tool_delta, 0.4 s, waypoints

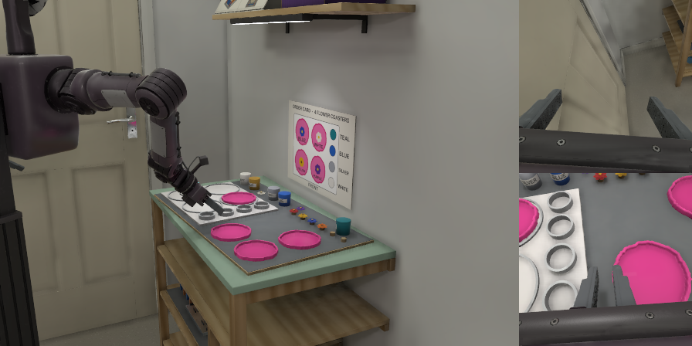R -128 521 1456, 66 69 30, 41 0 -91, 18. L -940 471 1905, 62 58 53, 33 42 -84, 110. Base. Camera 1389, 0 27 96, 100 0 0

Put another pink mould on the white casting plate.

R494509500498499501500 L500500501 B500500500
